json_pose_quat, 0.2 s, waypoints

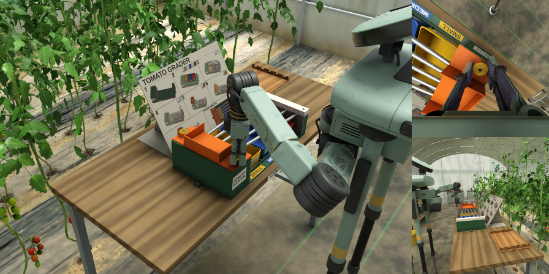R 454 190 146, 0 0 -100, -56 83 0, 28. Base. Camera -114 1033 957, 51 -62 -59, -77 -64 0
{"arm": {"position": [0.454, 0.190, 0.146], "rotation": [0.001, -0.294, 0.956, 0.000], "gripper": 0.028}, "base": [0.000, 0.000, 0.000]}

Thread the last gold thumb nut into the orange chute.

{"arm": {"position": [0.453, 0.191, 0.145], "rotation": [0.001, -0.054, 0.999, -0.001], "gripper": 0.022}}
